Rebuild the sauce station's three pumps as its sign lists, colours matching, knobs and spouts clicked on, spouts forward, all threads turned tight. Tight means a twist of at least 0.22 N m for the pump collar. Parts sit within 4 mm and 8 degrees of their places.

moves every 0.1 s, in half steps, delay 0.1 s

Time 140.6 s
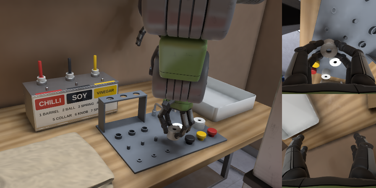C523 R519558557500600500402500479126t518426647i518574647m482574647r482426647e560488491 L534605432501600501420500560025t519520646i518479646m482479646r482522645e520532356

L435446521501466499500
L428448525501464499500
L425452525500462500500
L422454524501462501500
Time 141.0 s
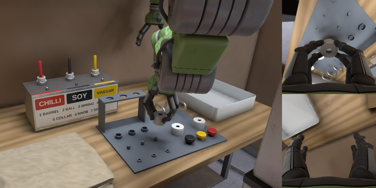C523 R519558557500600500402500479126t518426647i518574647m482574647r482426647e560488491 L521594437502600502408501539025t519520646i518479646m482479646r482522645e522528357

L419454524501462501500
L418456526499462501500
L419458527499460501500
L424462526500460503500
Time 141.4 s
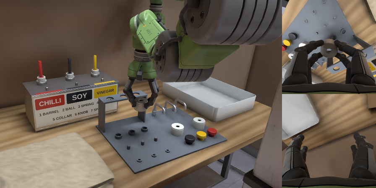C523 R519558557500600500402500479126t518426647i518574647m482574647r482426647e560488491 L504585442501600502401501512025t519520646i518479646m482479646r482522645e522526365

L427464523500462503500
L428466522499462501500
L427466523500462500500
L424466526500462500500
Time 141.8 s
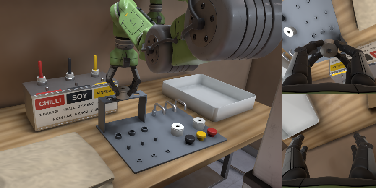C523 R519558557500600500402500479126t518426647i518574647m482574647r482426647e560488491 L488577448500600502401501484025t519520646i518479646m482479646r482522645e518525374

L421466526499462501500
L422468524499462501500
L427470523501462501500
L430470520501462501500
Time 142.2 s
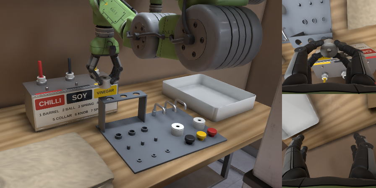C523 R519558557500600500402500479126t518426647i518574647m482574647r482426647e560488491 L471571454501600501410501457025t519520646i518479646m482479646r482522645e510520385

L432472521500462503500
L430472520500460503500
L428472522501460501500
L428472522501462501500
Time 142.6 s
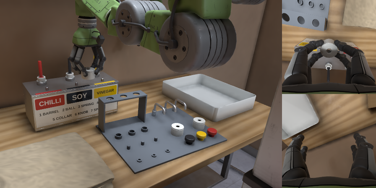C523 R519558557500600500402500479126t518426647i518574647m482574647r482426647e560488491 L456565459500600501425500433025t519520646i518479646m482479646r482522645e502515394

L430474520501462501500
L431476519501462501500
L431474519501462501500
L430474518501462501500
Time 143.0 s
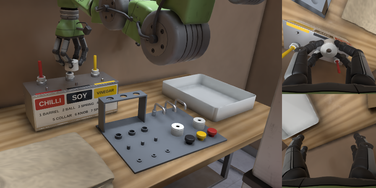C523 R519558557500600500402500479126t518426647i518574647m482574647r482426647e560488491 L441560463500600501447500416025t519520646i518479646m482479646r482522645e492508402

L428474516501462501500
L430476518501462501500
L431476516500462503500
L434478514500464503500
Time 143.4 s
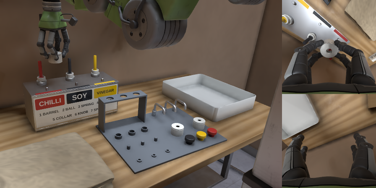C523 R519558557500600500402500479126t518426647i518574647m482574647r482426647e560488491 L428556467500600500469500405025t519520646i518479646m482479646r482522645e480500410

L437480511501466501500
L452494506503470500500
L466506501501478499500
L485508498500488500500
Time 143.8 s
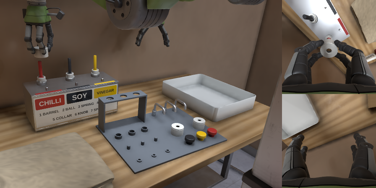C523 R519558558500600500402500479126t518426647i518574647m482574647r482426647e560488491 L413553470500600500495500400025t519520646i518479646m482479646r482522645e470491415

hold
L504500499501500501500
L506498497
hold
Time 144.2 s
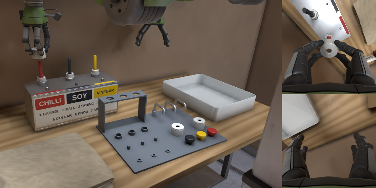C523 R519558557500600500402500479126t518426647i518574647m482574647r482426647e560488491 L412554470500600500499500400025t519520646i518479646m482479646r482522645e468491416

hold
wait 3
L506500497
Lt499481492i501529487m501529487r501471487
hold
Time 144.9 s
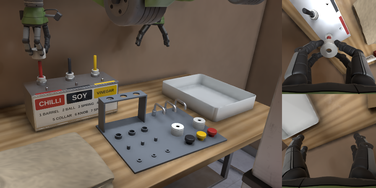C523 R519558557500600500402500479126t518426647i518574647m482574647r482426647e560488491 L412554470500600500498500400025t519520646i518479646m482479646r482522645e469491416

hold
Re499496501 L501518499e495516507
L501536499i501529487m501529487r501471487
L503546497i501529487m501529487r501471487
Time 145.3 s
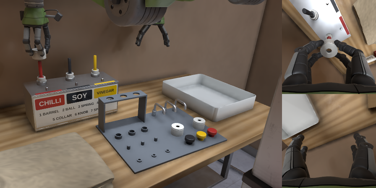C523 R519558557500600500402500479126t518426647i518574647m482574647r482426647e560488491 L412554470500600500498500400025t519520646i518479646m482479646r482522645e468492416

L501540499i501529487m501529487r501471487
L503540497i501529487m501529487r501471487
L504538496i501529487m501529487r501471487
L504538496i501529487m501529487r501471487
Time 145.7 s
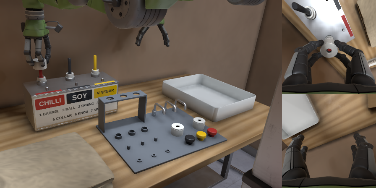C523 R519558557500600500402500479126t518426647i518574647m482574647r482426647e560487491 L412565470500600500498500400025t519520646i518479646m482479646r482522645e468498416

L504536499i501529487m501529487r501471487
L503532497i501529487m501529487r501471487
L503526497i501529487m501529487r501471487
L503522497i502529487m502529487r502471487
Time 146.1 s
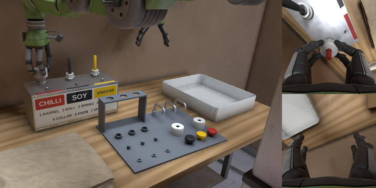C523 R519558557500600500402500479126t518426647i518574647m482574647r482426647e560488491 L412573470500600500498500400025t519520646i518479646m482479646r482522645e468501417

L504520496i502529487m502529487r502471487
L504512496i502529487m502529487r502471487
Li502528487m502528488r502471487
Li502528487m502528488r502471487
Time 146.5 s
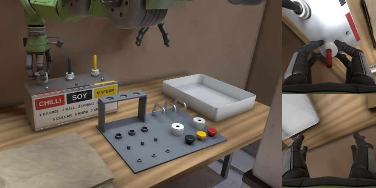C523 R519558557500600500402500479126t518426647i518574647m482574647r482426647e560487491 L412577470500600500498500400025t519520646i518479645m482480645r482522645e468503417

Li502529487m502528488r502471487
L501502499500506500500i502528487m502528488r502471487
L501502499500540500500i502528487m502528488r502471487
L503502497500578500500i502528487m502527488r502471487
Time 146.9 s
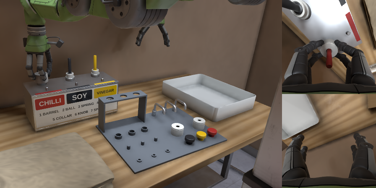C523 R519558557500600500402500479126t518426647i518574647m482574647r482426647e560487491 L412577470500600500497500400025t520520646i518479645m482480645r482522645e468503417

L503502497500598500500i502528487m502527488r502471487
L501502499500602500500i502528487m502527488r502471487
L501502499500604500500i502529487m502527488r502471487
L501502499500604500500i502529487m502527488r502471487
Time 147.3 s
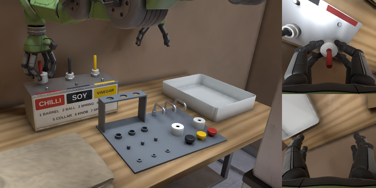C523 R519558557500600500402500479126t518426647i518574647m482574647r482426647e560487491 L412577470500600500439500420025t520520646i518479645m482480645r482522645e468506417

L501502499501604501500i502529487m502527488r502471487
L503502500501604501500i502529487m502528488r502471487
L503502500500604500500i502529487m502527488r502471487
L503502500500602500500i502529487m502527488r502471487
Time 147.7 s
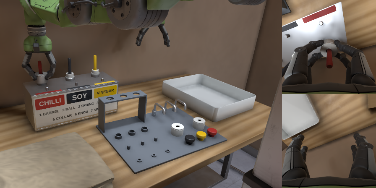C523 R519558557500600500402500479126t518426647i518574647m482574647r482426647e560488491 L412577470500600500402500482025t520520646i518479645m482480645r482522645e468509416

L503502500500602500500i502529487m502528488r502471487
L503502500500604500500i502529487m502528488r502471487
L503502500500604500500i502529487m502528488r502471487
L503502500501596499500t499485494i502522491m502521492r502477491
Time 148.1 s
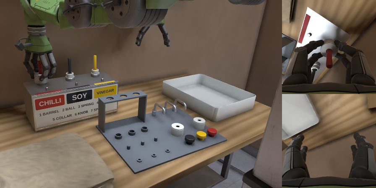C523 R519558557500600500402500479126t518426647i518574647m482574647r482426647e560487491 L412577470500600500410500544025t520520646i518479645m482479645r482521645e468511417

L503502500501562499500t499495499i501508498m501508498r501492498
L501500499501526501500t500501500i500500501m500500501r500501500
Lt500502500i500499500m500499500
Lt500502500r500502500
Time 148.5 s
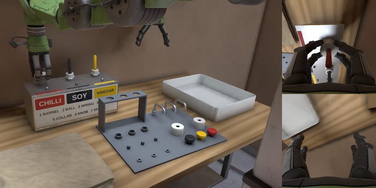C523 R519558557500600500402500479126t518426647i518574647m482574647r482426647e560487491 L412577470501600500446500584027t519520646i518478646m482478646r482522646e468512416

Lt500502500i500499499m500499499r500502500
Lt500506500i500496500m500496500r500506500
Lt499506500i500495500m500495500r500506500
Li500494501m500494501r500504501
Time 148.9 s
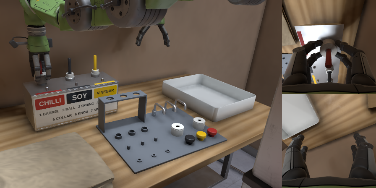C523 R519558557500600500402500479126t518426647i518574647m482574647r482426647e560488491 L412578470500600500447500585033t520524646i518475646m482475646r482525646e468512416

Lt499502501i500497501m500496501
Lm500499501
hold
Lt500501500i500501500
hold
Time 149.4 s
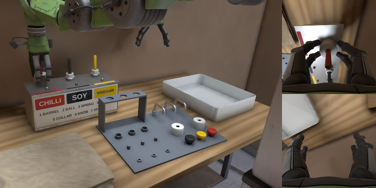C523 R519558557500600500402500479126t518426647i518574647m482574647r482426647e560488491 L412578470500600500447500585043t519529647i518470647m482470647r482529647e468513416

hold
hold
hold
L506496497
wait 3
L504498496500456500500e496502504
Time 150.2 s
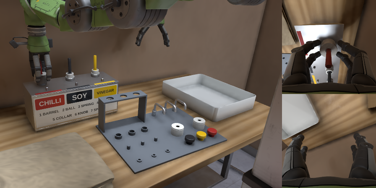C523 R519558557500600500402500479126t518426647i518574647m482574647r482426647e560487491 L412578470500600500447500585043t519530647i518470647m482471647r482529647e468513416

L504498496500412500500
L504498496500392500500
L503496497500390500500
L504498496500388500500e494484503
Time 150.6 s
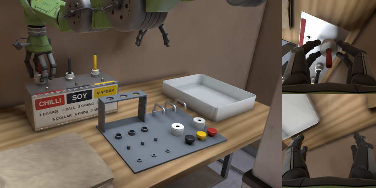C523 R519558557500600500402500479126t518426647i518574647m482574647r482426647e560488491 L412578470500600500418500558043t519530647i518470647m482471647r482529647e469513416

L503498497500388500500
L503498497500388500500
L503498497501388499500e496484504
L504498496501390499500
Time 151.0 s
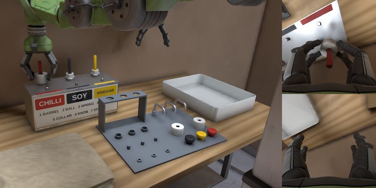C523 R519558557500600500402500479126t518426647i518574647m482574647r482426647e560488491 L412578470500600500404500472043t519530647i518470647m482471647r482529647e468510416

L504498496500390500500
L504498496500390500500
L503496497500388500500e496480504
L503496497500388500500e496490504
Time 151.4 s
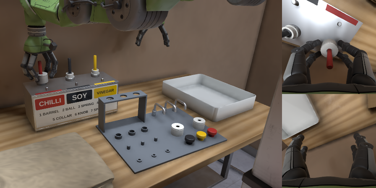C523 R519558557500600500402500479126t518426647i518574647m482574647r482426647e560488491 L412578470500600500445500417043t519530647i518470647m482471647r482529647e468508416

L503498497500388500500e496496504
L504500496500390500500e497496503
L504498496500390500500e497498503
L504498496500388500500
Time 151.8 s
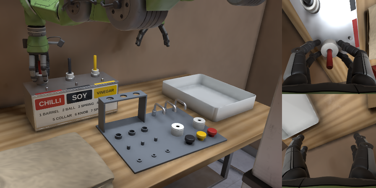C523 R519558557500600500402500479126t518426647i518574647m482574647r482426647e560488491 L412578470500600500531500405043t519530647i518470647m482471647r482529647e468507416

L504498496501388499500
L503494497500388500500
L502498496500388500500
L503496497500390500500
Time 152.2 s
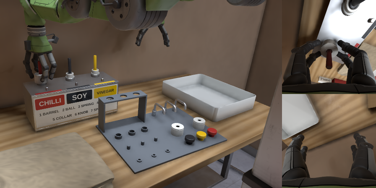C523 R519558557500600500402500479126t518426647i518574647m482574647r482426647e560488491 L412578470500600500590500457043t519530647i518470647m482471647r482529647e468504417

L504496496500390500500
L504498496500390500500
L503498497500388500500
L503496497500388500500
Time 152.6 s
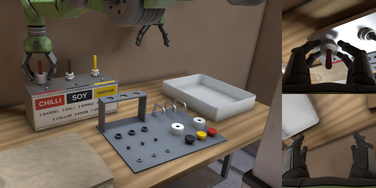C523 R519558557500600500402500479126t518426647i518574647m482574647r482426647e560488491 L412578470501600500597500524043t519530647i518470647m482471647r482529647e467499417

L504496496500388500500t500497500i500503500m500503500r500497500
L504498496500390500500t500491500i500509500m500509500r500491500
L504498496499396501500t500496500i500502500m500502500r500498500
L504498496499434501500t500495499i500508498m500508498r500492498
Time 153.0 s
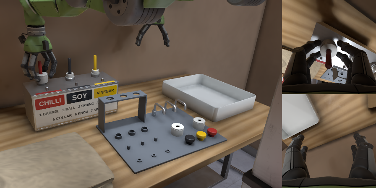C523 R519558557500600500402500479126t518426647i518574647m482574647r482426647e560488491 L412578470501600500541499591037t518526647i518473647m482473647r482526647e467498417

L504496499501474501500t500494497i500511496m500512496r500489496
Lt500492497i500513496m500514496r500487496
L503496497500500500500t500496499i500508498m500509498r500492498
Li500509498m500510497r500491498
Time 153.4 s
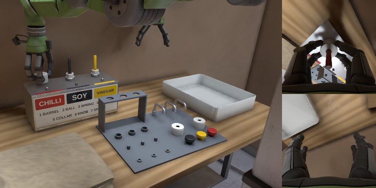C523 R519558557500600500402500479126t518426647i518574647m482574647r482426647e560488491 L412578470500600500512500599028t519522645i518477646m482477646r482522646e467499417

Lt500497499i500507498m500508498r500493498
L504496499501508501500t500496499i500509498m500510498r500491498e501510499
L504498499501546501500t500495499i500510497m500511497r500489497
L504498499500588500500t500494498i500512496m500513496r500488496
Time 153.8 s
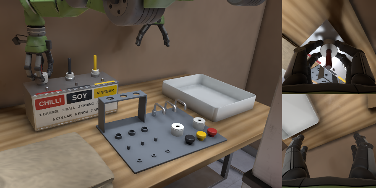C523 R519558557500600500402500479126t518426647i518574647m482574647r482426647e560488491 L412578470500600500514500599029t519522646i518477646m482477646r482523646e467499417

L503498497500610500500
L503498497500616500500m500512496
L504496496500616500500
L504496499500616500500i500511497
